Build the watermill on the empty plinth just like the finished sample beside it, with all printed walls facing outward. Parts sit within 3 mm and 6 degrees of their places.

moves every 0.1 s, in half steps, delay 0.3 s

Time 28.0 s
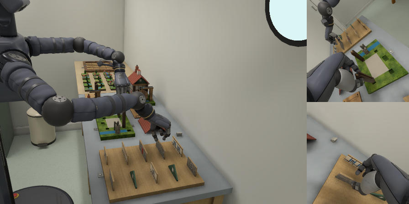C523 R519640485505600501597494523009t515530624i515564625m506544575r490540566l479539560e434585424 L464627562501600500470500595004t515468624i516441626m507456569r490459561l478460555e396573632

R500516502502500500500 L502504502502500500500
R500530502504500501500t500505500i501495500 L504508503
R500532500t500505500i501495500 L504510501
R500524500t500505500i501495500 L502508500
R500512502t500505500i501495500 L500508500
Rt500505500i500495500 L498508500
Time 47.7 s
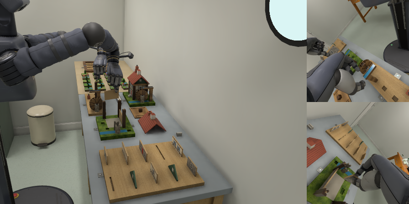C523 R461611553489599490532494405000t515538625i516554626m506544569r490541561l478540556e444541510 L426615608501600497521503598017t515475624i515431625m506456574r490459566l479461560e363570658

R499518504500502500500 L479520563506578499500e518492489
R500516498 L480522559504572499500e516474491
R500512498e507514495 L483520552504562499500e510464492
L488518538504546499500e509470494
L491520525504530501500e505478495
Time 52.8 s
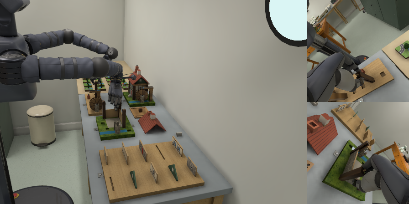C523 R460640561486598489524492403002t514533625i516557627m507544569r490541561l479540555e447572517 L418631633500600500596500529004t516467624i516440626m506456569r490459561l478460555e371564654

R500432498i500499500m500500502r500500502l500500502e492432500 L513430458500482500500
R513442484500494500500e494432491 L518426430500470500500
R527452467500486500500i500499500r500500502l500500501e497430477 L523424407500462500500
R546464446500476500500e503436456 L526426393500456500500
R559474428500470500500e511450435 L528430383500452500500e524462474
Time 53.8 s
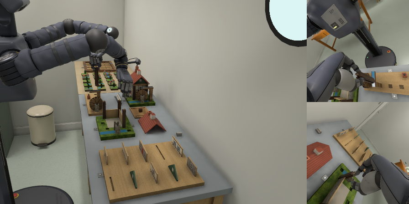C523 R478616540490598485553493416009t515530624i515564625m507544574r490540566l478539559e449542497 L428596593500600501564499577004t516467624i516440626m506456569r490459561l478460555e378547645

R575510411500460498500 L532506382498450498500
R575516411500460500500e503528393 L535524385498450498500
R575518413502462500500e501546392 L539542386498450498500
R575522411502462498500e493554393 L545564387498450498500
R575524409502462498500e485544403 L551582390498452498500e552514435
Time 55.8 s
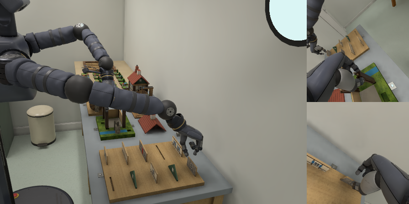C523 R549640458509599488597494523009t515530624i515564625m507544574r490540566l478539559e447572440 L453627527500600500470500595004t516466625i516439626m506456568r490459561l478460555e405550610

hold
hold
hold
L500498502
hold
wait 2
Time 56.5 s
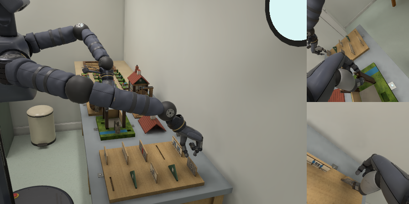C523 R549641458509599488597494523009t515530624i515564625m507544574r490540566l478539559e447572440 L453627527500600500470500595004t516466625i516439626m506456568r490459561l478460555e405550610

R498514500t500505500i501496500 L504506503498502500500
R496528499500498502500 L505510505498504500500
R498530500t500505500i500496500 L504512503
R500522502t500505500i500496500 L502510500
R498512500t500504500i500496500 L500508500
Rt500504500i501496500 L498508500
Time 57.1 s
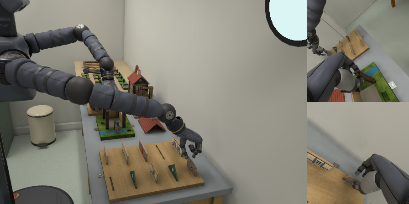C523 R548645458508599488597495523003t515534624i516561625m507544574r490540566l478539559e447575441 L454628527501600499471501596004t516466625i516439626m506456568r490459561l478460555e405553611

Rt500505500i501495500 L498512500
Rt500505500 L500514500
Rt500502499i500498499 L500512500
Rt500504498i500496498m500500498r500500498l501501499 L500510500
Rm500500497r500500497l501501498
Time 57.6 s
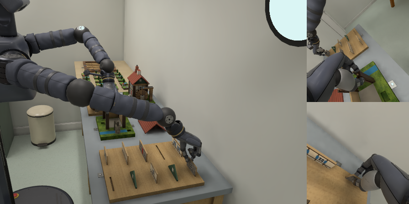C523 R548647458508599488597495523000t515539625i516556626m507544574r490540566l478539559e447575442 L454632527501600499471501596004t516466625i516439626m506456568r490459561l478460555e406555611

Rt501506499i501494499m500500497l501500497
Ri501494499m500500497r500500497l500500498
hold
Lt500497499
Rm500500499r499501498l500501499 Lt500499500i500501500
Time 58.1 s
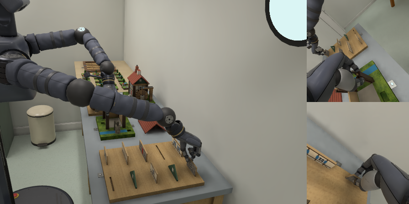C523 R548647458508599488597495523000t515539625i516556626m507544571r491540563l479539557e447575442 L454633527501600499471501596004t516466625i516439626m506456568r490459561l478460555e406556611

R500498500 L500498500t500501500i500499500
R500492500 Lt500502500i500498500
R500484500 L500494502t500503500i499496500
R500476500 L500482502t500504500i499495500e498488502
R497468504 L500470500t500511500i500489500m500500502r500500502l500500502e496482501
R483464515 L498462500t500511500i500489500l501501503e493476503
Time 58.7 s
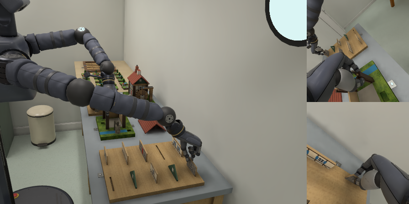C523 R548645458508599488597495523000t515539625i516556626m507544569r490541561l478540555e447575441 L454633527500600499471501596007t516469625i515438626m506456568r490459561l478460555e406555611

R464460527502498500500 L500462502m500500502e493478503
R442456543502492500500 L514466511500488500500i500497500m500500502r500500502l500501502e491474504
R423454560500488500500 L530474522500474500500m500501504r500500502e492470500
R410454570500484500500 L551482539500458500500l500500501e489458494
R405454577500478500500 L567492552500444500500r500501501e490460488
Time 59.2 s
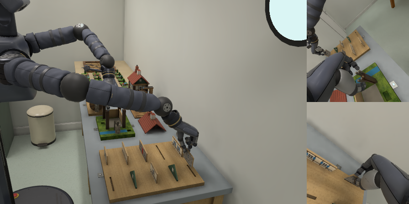C523 R541635464509599489596495526000t515539625i516556626m507544569r490541561l478540555e442567433 L455624528501600499468501595025t515480625i515425626m506456571r490459563l479461558e404549612

R403454578500472502500 L580500559500436500500r500501501e495472485
R403454576500468502500 L585506562500432500500r500501501e502484478
R403456576500462502500 L587514564500428500500e508494471
R403458578500456502500 L587524564502428500500e515512466
R401460578500450502500 L589528565502428498500e522536470
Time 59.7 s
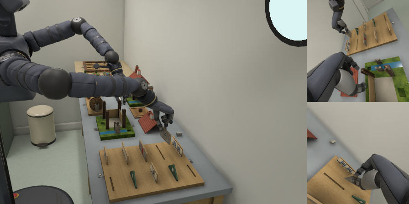C523 R515622484512599491588494547000t515539625i516555626m507544569r490541561l478540555e432561421 L474622543500600499424501565025t515481625i515425626m506457574r490460565l479461559e403541609

R403464576500444502500 L589534563500430498500e526560475
R403470578502438502500 L582536559500434498500e526576475
R403476578502434502500 L571538553502442498500e522584470
R403484576500430502500 L553536539502456500500e519578465
R405490575500426500500 L536534526502470500500e511562467
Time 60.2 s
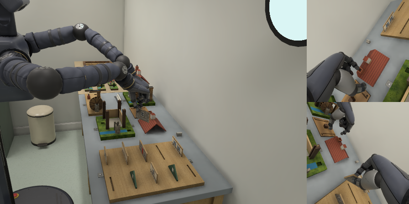C523 R488612505515599497556494583000t515539625i516555626m507544569r490541561l478540555e428560418 L498629560500600499400500505025t515481625i515425626m506457574r490460566l479461559e408554601

R412502570502426500500 L518530514502484498500e506540479
R425512560502432502500 L503524505e503524495
R446518546502448502500 L500512500500500500500
R465524532502466502500
R483524515502482502500
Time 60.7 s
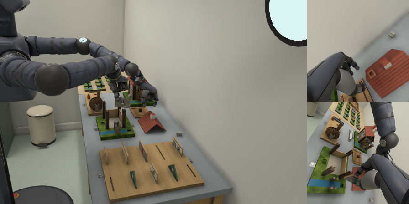C523 R464611524514599506494495600000t515539625i516555626m507544569r490541561l478540555e434558424 L506637567501600500402501480025t515481625i515425626m506457574r490460566l479461559e411568595

R495520503
R500512500
hold
L500500502
hold
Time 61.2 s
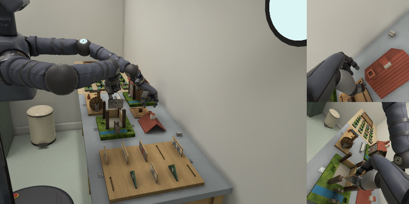C523 R459616528512599509477494597000t515539625i516555626m507544569r490541561l478540555e437560427 L507638566500600500402500480025t515481625i515425626m506457574r490460566l479461559e411569595

hold
R498500500501500496500
R496502499502498492500
R496504499
R498508500
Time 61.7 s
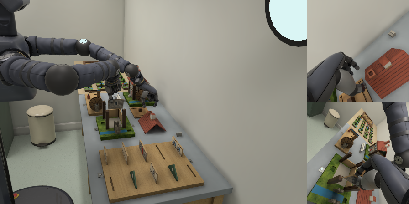C523 R459617529513599509477494597000t515539625i516555626m507544569r490541561l478540555e437560427 L507638567500600500402500480025t515481625i515425626m506457574r490460566l479461559e411569595

R500510502
R500508502
R500508500
R500508500
R500506500
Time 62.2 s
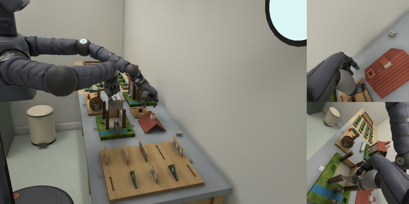C523 R459619529515598510476494597000t515539625i516555626m507544569r490541561l478540555e437561426 L507638567500600500402500480025t515481625i515425626m506457574r490460566l479461559e411569595

R500506500
hold
hold
hold
R498510500500500498500
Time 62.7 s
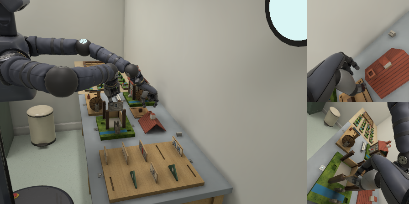C523 R459620529515598510476494597000t515539625i516555626m507544569r490541561l478540555e437561427 L507638567500600500402500480025t515481625i515425626m506457574r490460566l479461559e411569595

R498522500502500498500
R498536500
R500546498
R500552500
R500556500e508512510
R500554500e508510510
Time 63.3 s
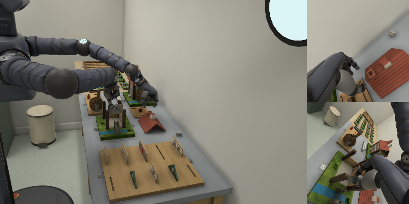C523 R459626528516598511476493597000t515539625i516555626m507544569r490541561l478540555e437564427 L507638567500600500402500480025t515481625i515425626m506457574r490460566l479461559e411569595

R500546500e508510510
R498536500e505512505
R498524500
R500516500
R500510500
